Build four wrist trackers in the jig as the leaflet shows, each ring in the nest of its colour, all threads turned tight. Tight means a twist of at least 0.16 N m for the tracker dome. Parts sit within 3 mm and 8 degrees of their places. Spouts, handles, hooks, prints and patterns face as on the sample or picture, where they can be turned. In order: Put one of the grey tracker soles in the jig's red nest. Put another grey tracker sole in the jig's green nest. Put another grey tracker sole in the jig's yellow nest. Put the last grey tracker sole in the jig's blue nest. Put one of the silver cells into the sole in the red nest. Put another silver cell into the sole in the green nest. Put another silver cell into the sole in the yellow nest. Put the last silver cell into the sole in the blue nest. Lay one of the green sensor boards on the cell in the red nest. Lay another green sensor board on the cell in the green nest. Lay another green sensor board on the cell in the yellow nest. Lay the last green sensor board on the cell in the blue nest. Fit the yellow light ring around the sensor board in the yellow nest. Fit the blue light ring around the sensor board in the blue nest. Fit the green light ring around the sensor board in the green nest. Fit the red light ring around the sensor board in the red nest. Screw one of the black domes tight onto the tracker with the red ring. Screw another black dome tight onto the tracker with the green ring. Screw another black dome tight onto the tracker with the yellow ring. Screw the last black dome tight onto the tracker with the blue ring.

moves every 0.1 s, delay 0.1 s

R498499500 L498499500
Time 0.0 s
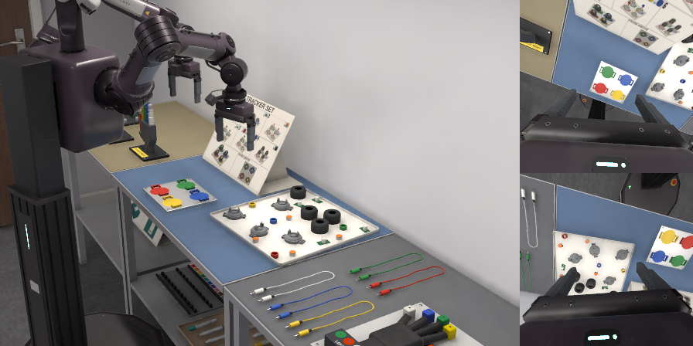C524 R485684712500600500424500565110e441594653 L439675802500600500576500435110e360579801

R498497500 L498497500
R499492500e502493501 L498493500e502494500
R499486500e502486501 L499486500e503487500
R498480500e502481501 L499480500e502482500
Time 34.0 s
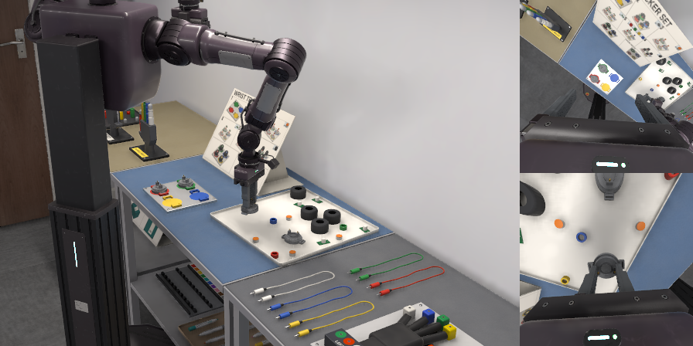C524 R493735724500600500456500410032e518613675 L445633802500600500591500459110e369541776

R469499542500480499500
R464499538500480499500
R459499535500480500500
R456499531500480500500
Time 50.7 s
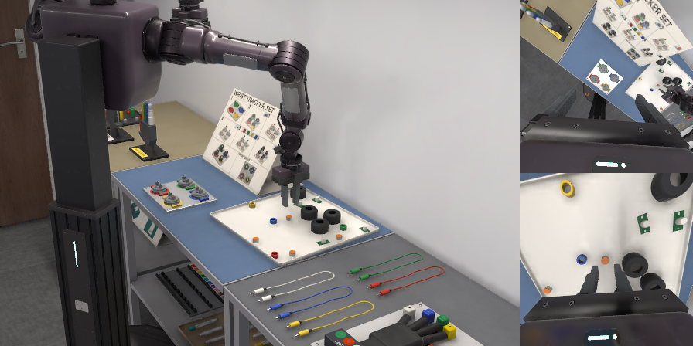C524 R527741732500600500586500551028e521615683 L445633803500600500591500459110e369541776

hold
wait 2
R498506499
R497514499
R497521498
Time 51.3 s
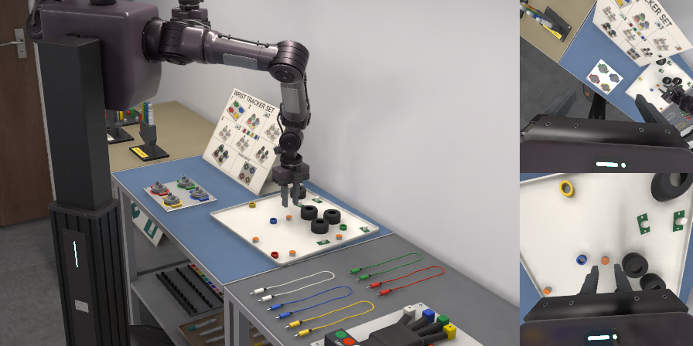C524 R526742732500600500586500551028e521615684 L445633803500600500591500459110e369541776

R498524499e501511517
R499519499e501508516
R499510500501500499500
R499503500
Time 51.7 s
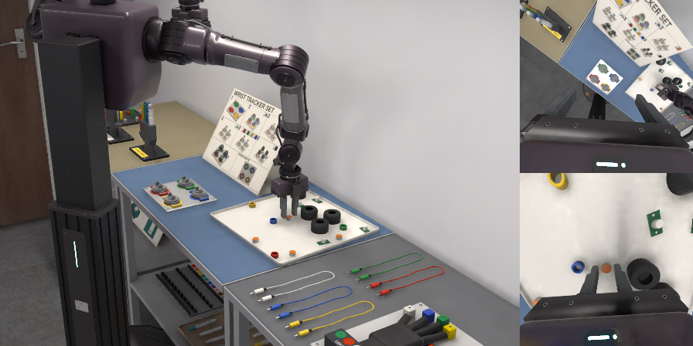C524 R526751732500600500586501551028e521619690 L445633803500600500591500459110e369541776

hold
R499499499
R499499499500500500471
hold
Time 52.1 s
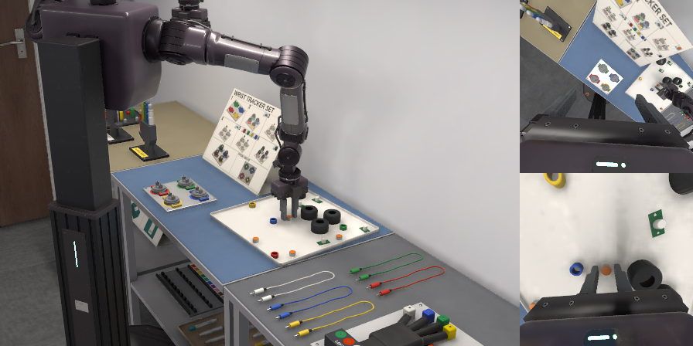C524 R526753732500600500586499551028e521620690 L445633802500600500591500459110e369541776

hold
R499499500
hold
hold
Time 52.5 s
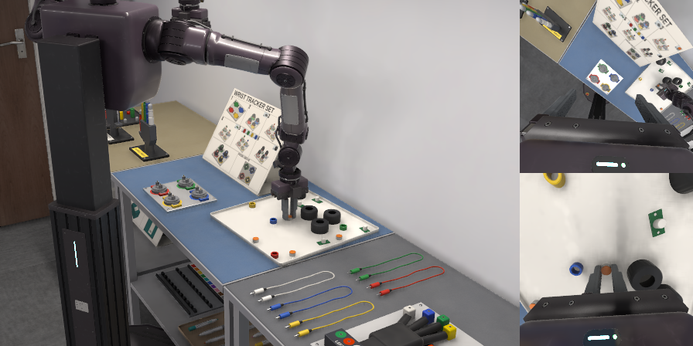C524 R526753732500600500586500551018e521620690 L445633802500600500591500459110e369541776

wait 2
R499487500
R497475500
R488467504
R475465510
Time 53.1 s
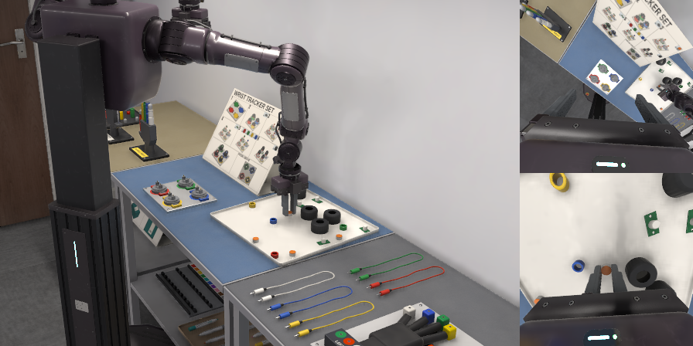C524 R526747732500600500586499551018e521617687 L445633803500600500591500459110e369541776

R463475516
R455488520
R450495524
R450498523
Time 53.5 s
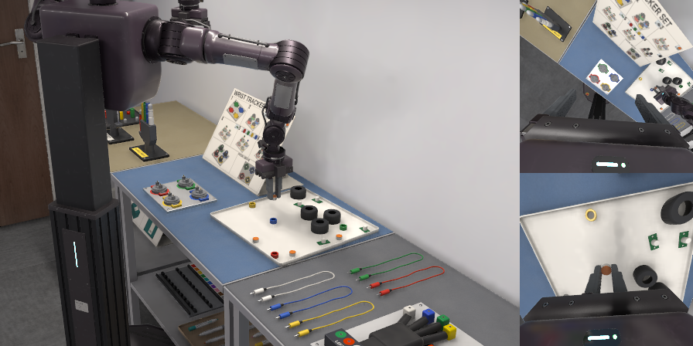C524 R511737739500600501586499551018e521615686 L445632802500600500591500459110e369541776

R450500523e502512534
R450500522
R450499522
R449499522
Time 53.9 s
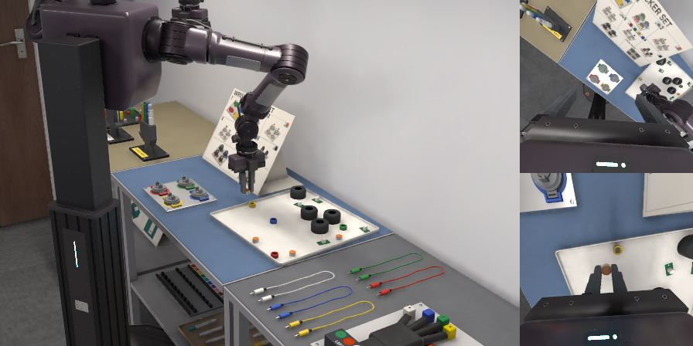C524 R487737750500600500586500551018e521623704 L445633803500600500591500459110e369541776

R450499522
R450499522
R450499522e482517547
R450499523
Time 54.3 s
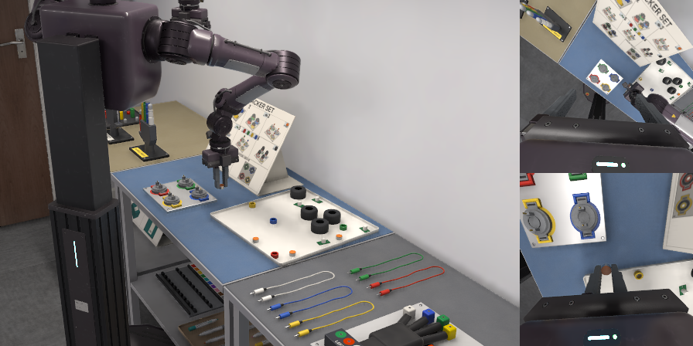C524 R465737760500600500586500551018e515631723 L445633803500600500591500459110e369541776

R451499523
R450499522
R450499522
R450500522
